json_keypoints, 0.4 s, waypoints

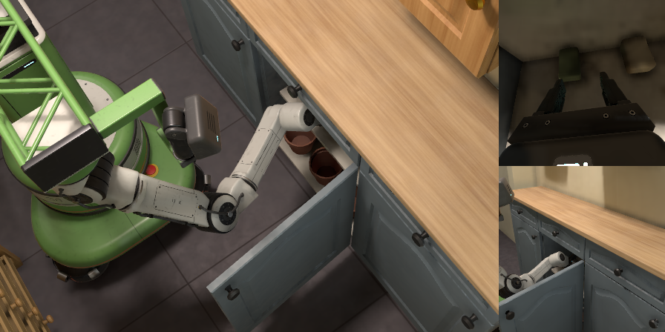R 353 690 59, -3 77 -64, 100 5 0, 66. Camera 1064 76 1793, -38 15 -91, 56 82 -10
{"arm": {"points": [357.2, 598.2, 136.0, 310.5, 688.4, 59.1, 396.0, 692.3, 59.4]}}

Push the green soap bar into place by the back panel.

{"arm": {"points": [321.5, 603.9, 104.9, 268.2, 693.3, 27.9, 365.1, 698.6, 28.2]}}
